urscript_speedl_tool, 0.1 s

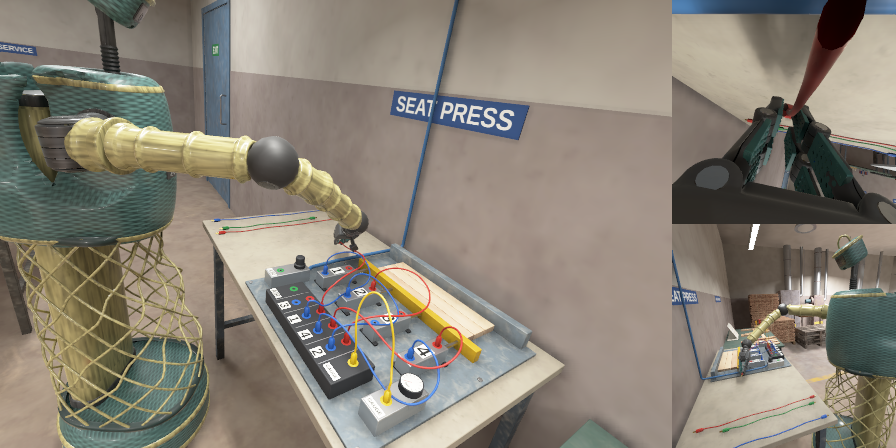R 82 567 1239, -17 63 75, -97 0 -22, 14. Base. Camera 649, 5 38 92, 99 -12 0

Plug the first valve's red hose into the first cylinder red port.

speedl(in_tool([-0.009, -0.004, -0.042, -0.01, 0.09, -0.03]), a=5)
rq_move(255)
set_base([0.000, 0.000, 0.00])
